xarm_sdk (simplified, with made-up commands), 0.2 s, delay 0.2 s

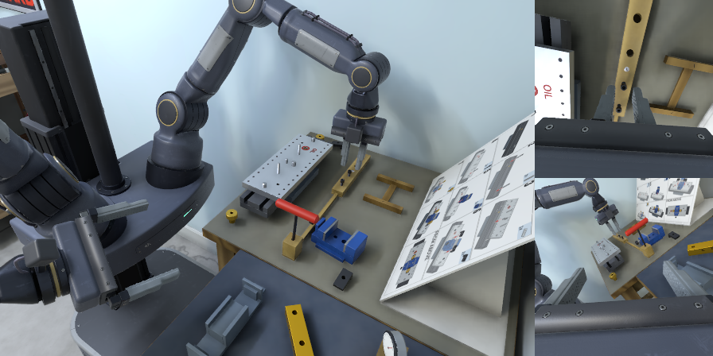R 395 -207 149, 34 93 -17, 83 -38 -40, 110. L 525 286 58, 0 -1 -100, 100 10 0, 24. Base. Camera 729 -433 547, -42 68 -60, 84 54 2
right.set_servo_cartesian([395.4, -206.9, 149.4, -113.0, -63.9, 0.8])
right.set_gripper_position(850)
left.set_servo_cartesian([524.9, 286.3, 57.9, 179.9, 0.4, 95.5])
left.set_gripper_position(185)
base.move(0.0, 0.0, 0.0)

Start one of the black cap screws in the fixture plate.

right.set_servo_cartesian([395.5, -207.2, 149.3, -113.0, -64.0, 0.8])
left.set_servo_cartesian([525.2, 286.8, 54.1, 179.7, 0.2, 95.4])
base.move(-0.1, -0.1, 0.0)
